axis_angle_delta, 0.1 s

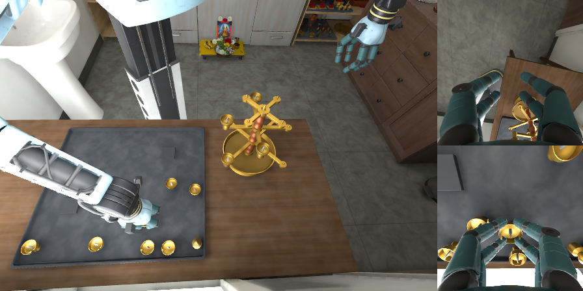R 401 -378 47, 0 0 -100, 64 77 0, 9, tips 19 -12 130, 19 13 130, -19 15 131, -19 -13 130. L 502 379 299, 0 0 -100, 88 -47 0, 32, tips 19 24 131, 19 -24 131, -19 -24 131, -19 24 131. Base. Camera 622 -321 686, -36 39 -85, 68 74 5

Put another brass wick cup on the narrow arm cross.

right position: 0.2 1.0 2.8; rotation: 0.40 0.91 0.02 0.1; gripper: 0.0; thumb: -0.1 0.7 -0.2; index: 0.0 -1.2 -0.5; middle: 0.0 -1.3 -0.5; ring: 0.0 1.2 -0.5
left position: 0.0 0.0 0.0; gripper: 3.2; index: 0.0 -0.1 0.0; middle: 0.0 0.0 0.0; ring: 0.0 0.1 0.0
base: 0.0 0.0 0.0
